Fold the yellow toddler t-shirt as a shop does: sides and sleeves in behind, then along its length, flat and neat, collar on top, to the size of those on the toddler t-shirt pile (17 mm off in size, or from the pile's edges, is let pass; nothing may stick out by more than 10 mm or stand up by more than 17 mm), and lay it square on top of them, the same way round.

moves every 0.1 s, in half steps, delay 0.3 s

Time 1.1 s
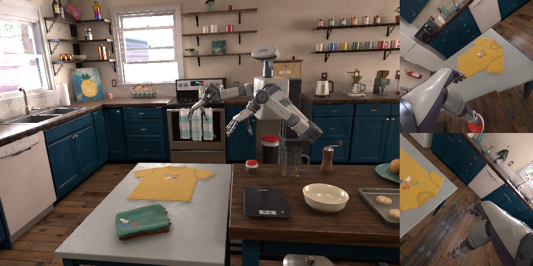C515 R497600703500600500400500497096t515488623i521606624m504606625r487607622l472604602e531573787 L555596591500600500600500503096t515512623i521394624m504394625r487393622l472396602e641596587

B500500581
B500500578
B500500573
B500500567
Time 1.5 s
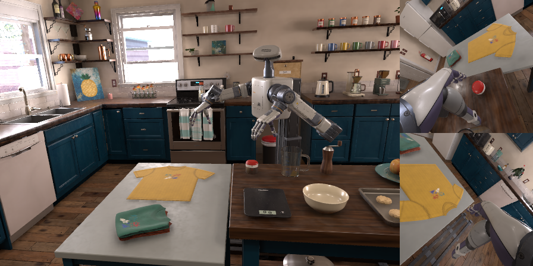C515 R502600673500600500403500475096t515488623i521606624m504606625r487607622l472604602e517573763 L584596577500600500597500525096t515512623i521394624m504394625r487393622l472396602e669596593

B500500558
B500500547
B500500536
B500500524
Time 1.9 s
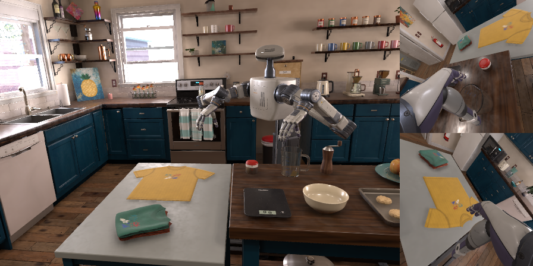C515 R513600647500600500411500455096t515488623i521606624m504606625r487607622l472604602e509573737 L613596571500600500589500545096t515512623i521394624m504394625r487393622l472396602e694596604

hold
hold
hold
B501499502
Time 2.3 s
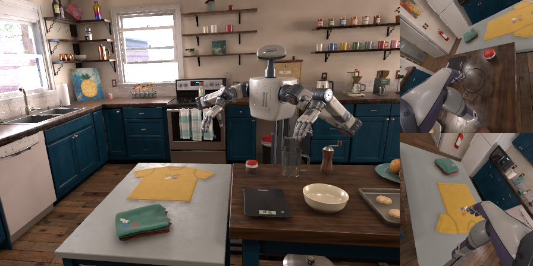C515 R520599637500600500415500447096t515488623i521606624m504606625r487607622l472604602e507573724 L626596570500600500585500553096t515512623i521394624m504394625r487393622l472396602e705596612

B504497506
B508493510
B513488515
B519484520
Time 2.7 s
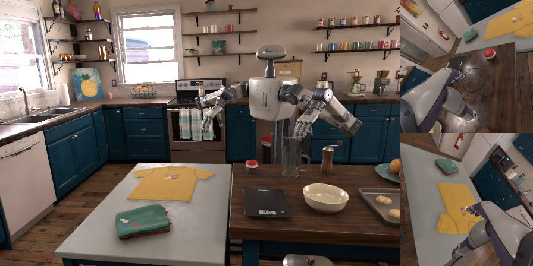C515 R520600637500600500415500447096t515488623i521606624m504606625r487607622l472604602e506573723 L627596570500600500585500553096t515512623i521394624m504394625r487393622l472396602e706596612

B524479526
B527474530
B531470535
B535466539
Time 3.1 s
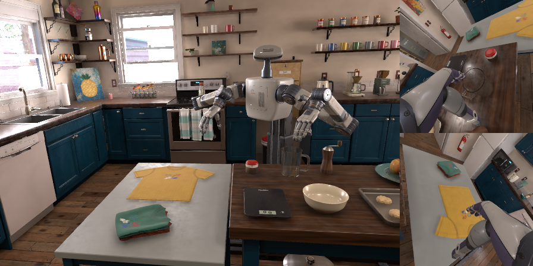C515 R516599633500600500418500443096t515488623i521606624m504606625r487607622l472604602e500573719 L626596571500600500582500557096t515512623i521394624m504394625r487393622l472396602e703596616

B538461543
B539456546
B540451549
B541447552
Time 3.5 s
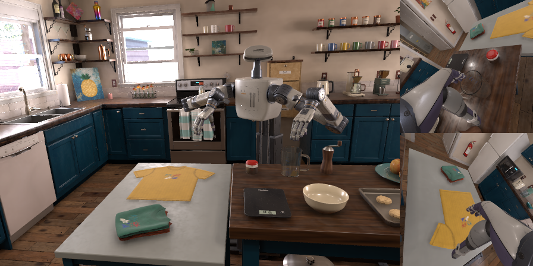C515 R507599625500600500424500435096t515488623i521606624m504606625r487607622l472604602e482573710 L622596575500600500576500565096t515512623i521394624m504394625r487393622l472396602e695596627

B542442555
B541439557
B539436557
B537433558
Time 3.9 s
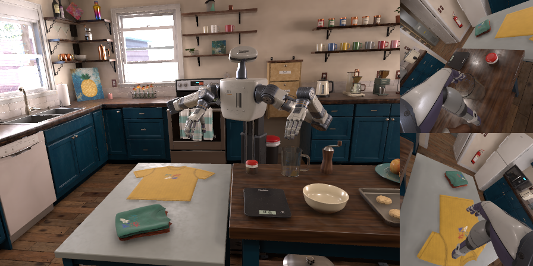C515 R494599616500600500435500424096t515488623i521606624m504606625r487607622l472604602e459573696 L616596583500600500566500576096t515512623i521394624m504394625r487393622l472396602e681596644

B535431558
B531431558
B527432556
B524432556
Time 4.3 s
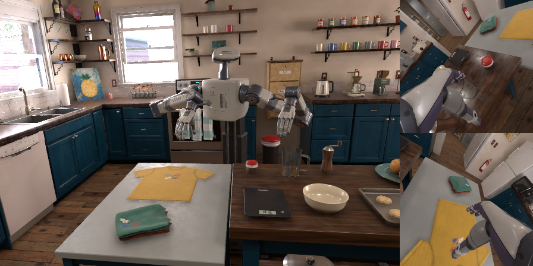C515 R483600609500600500446500416096t515488623i521606624m504606625r487607622l472604602e434573681 L608596594500600500554500584096t515512623i521394624m504394625r487393622l472396602e662596666

B520433554
B516437551
B514440548
B511445545
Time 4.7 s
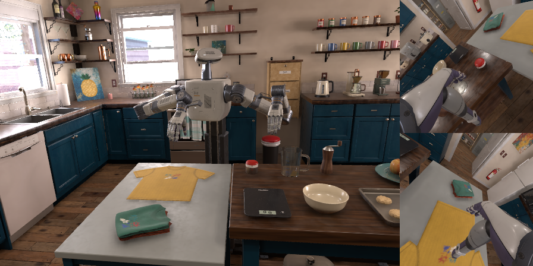C515 R473600604500600500461500408096t515488623i521606624m504606625r487607622l472604602e412573667 L598596610500600500539500592096t515512623i521394624m504394625r487393622l472396602e639596690

B507449541
B505454537
B504460532
B502466528
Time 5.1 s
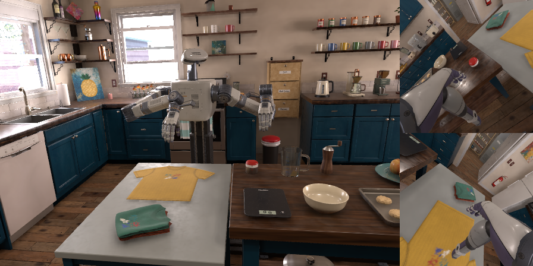C515 R465600603500600500474500403096t515488623i521606624m504606625r487607622l472604602e396573657 L588596626500600500526500597096t515512623i521394624m504394625r487393622l472396602e618596711

B501473523
B501479518
B500485512
B499492507
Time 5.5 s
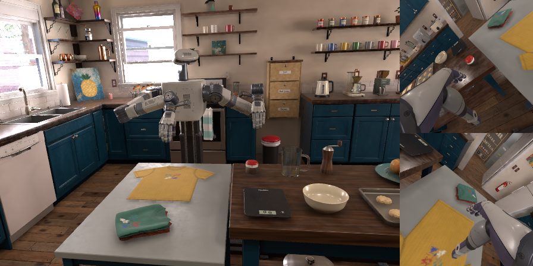C515 R460600603500600500484500401096t515488623i521606624m504606625r487607622l472604602e387573650 L580596640500600500516500599096t515512623i521394624m504394625r487393622l472396602e602596726

hold
hold
hold
hold
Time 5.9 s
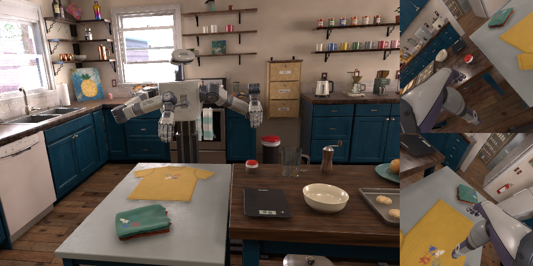C515 R459600604500600500488500401096t515488623i521606624m504606625r487607622l472604602e384573648 L578596644500600500512500599096t515512623i521394624m504394625r487393622l472396602e596596732

hold
hold
hold
hold
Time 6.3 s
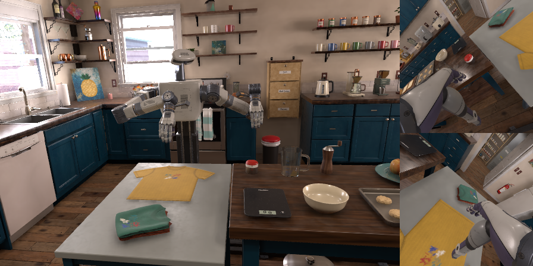C515 R460600603500600500488500401096t515488623i521606624m504606625r487607622l472604602e384573648 L579596644500600500513500599096t515512623i521394624m504394625r487393622l472396602e596596732

hold
R502502500500500498500
R506504503503500494500
R515508507506502487500e498506502
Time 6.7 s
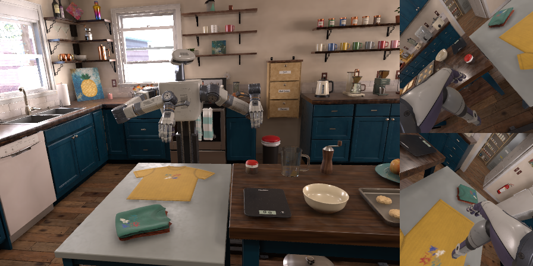C515 R460600603500600500488500401096t515488623i521606624m504606625r487607622l472604602e384573648 L579596644500600500513500599096t515512623i521394624m504394625r487393622l472396602e596596732

R525512509510504477500e495508503
R532516512516506470500e493512505
R542516516519506461500e490520508
R549514521525510454500e492524509
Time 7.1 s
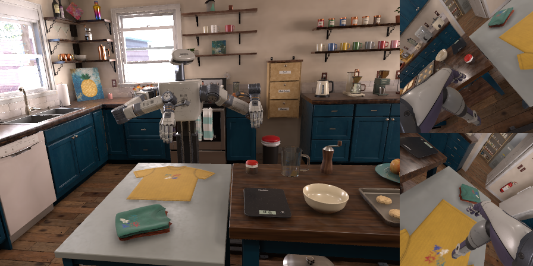C515 R462601604506600503487503401096t515488623i521606624m504606625r487607622l472604602e384574648 L579596644500600500513500599096t515512623i521394624m504394625r487393622l472396602e596596732

R558510527530514445500e492528511
R562502528538518438500e490530512
R566490530545522431500e487534516
R566476528552528426500e487536518
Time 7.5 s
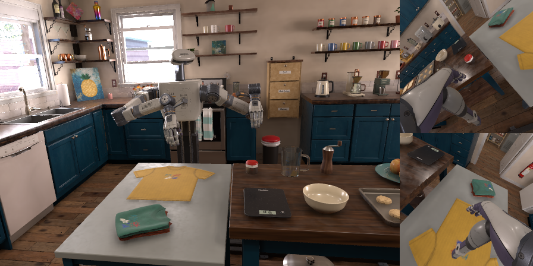C515 R471603608533593515485521403096t515488623i521606624m504606625r487607622l472604602e383577649 L579596644500600500513500599096t515512623i521394624m504394625r487393622l472396602e596596732

R563460524559532421500e486538520
R556446514568538417500e484540523
R544428502577540412500e485542526
R527416487586542410500e485544528
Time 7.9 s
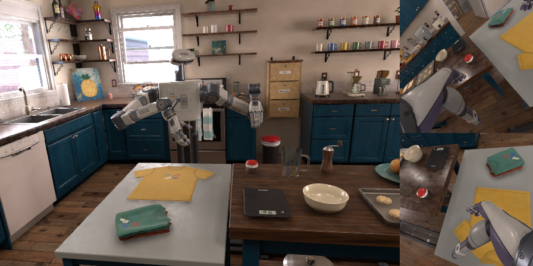C515 R486599615575559530489557418096t515488623i521606624m504606625r487607622l472604602e381583652 L579596644500600500512500599096t515512623i521394624m504394625r487393622l472396602e596596732

R508408467594544409500e487544528
R489406451600542408500e487542528
R467408435605542405500e488542530
R447420421605540405500e490540531
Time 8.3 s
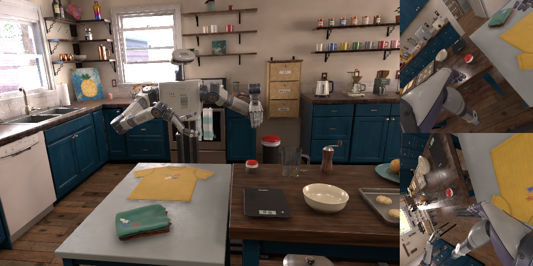C515 R495582614598490519517590459096t515488623i521606624m504606625r487607622l472604602e378591656 L579596644500600500513500599096t515512623i521394624m504394625r487393622l472396602e596596732

R431436412607536404500e493538529
R417458408607532402500e497536528
R409484408607530404500
R403510409605528403500
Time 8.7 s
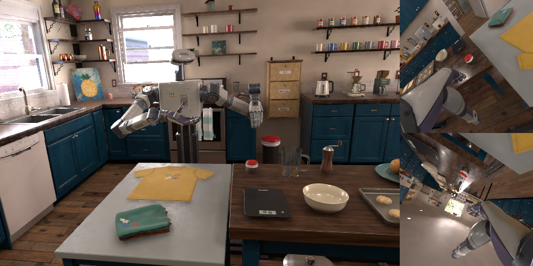C515 R489565601576441473562578504096t515488623i521606624m504606625r487607622l472604602e376599662 L579596644500600500512500599096t515512623i521394624m504394625r487393622l472396602e596596732

R403536417600528406500
R404560426598530408500
R404576436595532412500
R408592449590534417500e497514514
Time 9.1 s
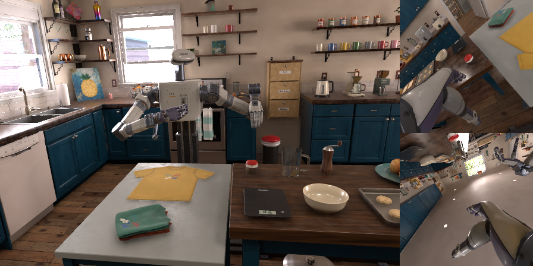C515 R467561578518454413598501519096t515488623i521606624m504606625r487607622l472604602e375605667 L579596644500600500513500599096t515512623i521394624m504394625r487393622l472396602e596596732

R410600459587536422500e494506509
R414600472580538429500e493500505
R417594485575540436500e493498503
R421588498571542444500e492492499
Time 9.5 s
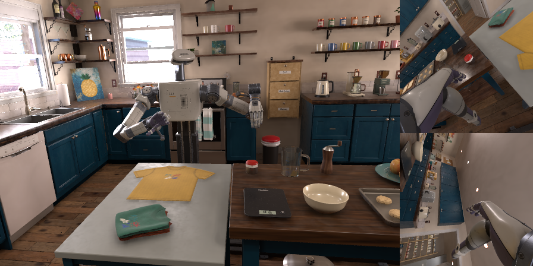C515 R446580566487516402580443480096t515488623i521606624m504606625r487607622l472604602e375610671 L579596644500600500512500599096t515512623i521394624m504394625r487393622l472396602e596596732

R427578509567540453500e491488496
R434568516562538460500e489484494
R441556524557536466500e487482492
R448546529552534471500e487482492
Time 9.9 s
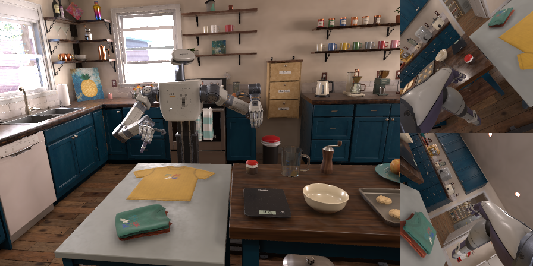C515 R432598564482563425545437437096t515488623i521606624m504606625r487607622l472604602e374609671 L579596644500600500512500599096t515512623i521394624m504394625r487393622l472396602e596596732

R455536533547530476500e489482492
R463526534542526479500e489482492
R469520535538522482500e491482492
R474514534533520486500e493486493
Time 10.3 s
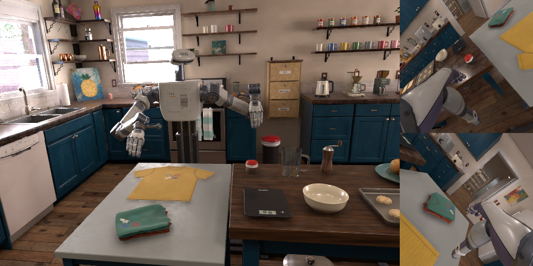C515 R419612571488592463509464407096t515488623i521606624m504606625r487607622l472604602e371606670 L579596644500600500512500599096t515512623i521394624m504394625r487393622l472396602e596596732

R479508529528516489500e493486493
R486508524522512492500e495490495
R491504519517508495500e497492495
R494502513513506496500e498494498
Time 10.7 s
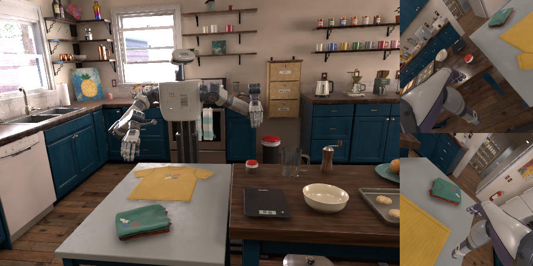C515 R413616579496599489492488401096t515488623i521606624m504606625r487607622l472604602e369603669 L579596644500600500512500599096t515512623i521394624m504394625r487393622l472396602e596596732

R497500508
hold
hold
hold
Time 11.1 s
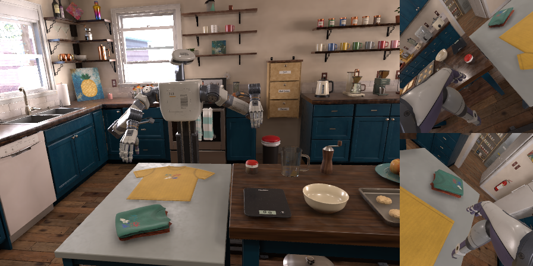C515 R412617583500600500486500401096t515488623i521606624m504606625r487607622l472604602e368601668 L579596644500600500512500599096t515512623i521394624m504394625r487393622l472396602e596596732

R498502498t500502501i500499500m500499500r500499500l500499501 L489502492t500497501i500501500m500501500r500501500l500501500
R499506496t500508502i500496501m500498500r500497500l500498501 L476504486t500492502i500504501m500502500r500503500l500502501
R499510496t500506502i500497501m500498500 L464506477t500495502i500503501
R501512496t500501500i500498501m500496500r500497500l500498501 L456506472t500487503i500508502m500506500r500503500l500501501
R501512494m500497500 L447506466t500502499i500501500m500503500l500502501
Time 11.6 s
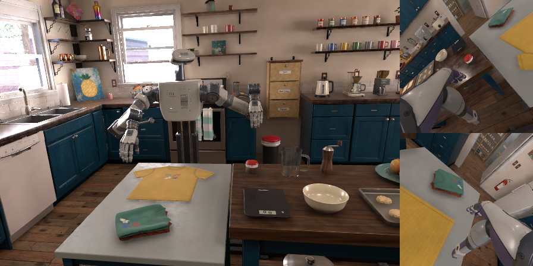C515 R412617583500600500486500401096t515488623i521605624m504606625r487607622l472604602e368601668 L578596644500600500512500599096t515512623i521395624m504394625r487393622l472396602e596596732

R501514494t500499500i500498500m500496500r500497500 L442508463t500503499m500499500r500502500
R499516494t500505501i500497501m500499500r500498500l500499501 L436508460t500501500i500501500m500500501
R499518494t500503500i500498500m500497500r500497500l500500501 L431508457500502500500t500501500i500501500m500501500r500503500
R499518492t500506501m500499500l500498501 L427510452t500495501i500503501m500503500l500501501
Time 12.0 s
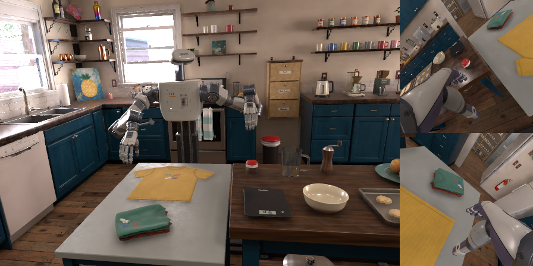C515 R411620582500600500486500401095t515492624i521602625m504602625r488603622l472601604e369602669 L568597638500600500513500599088t515503625i521401626m504399625r488397622l472399604e599592727

R499520492t500513502i500493501m500496500r500497500l500497502 L424510450t500499499i500501499m500503499r500503500l500499500
R497522491t500500499i500502499m500498500 L422512449t500495501i500504501m500501500l500502501
R497522491t500498499i500505498m500497500r500497500l500499501 L418512448t500483501i500511501m500505500r500503500l500503502
R498522489m500498500 L417512444t500497500i500502500m500502500r500502500
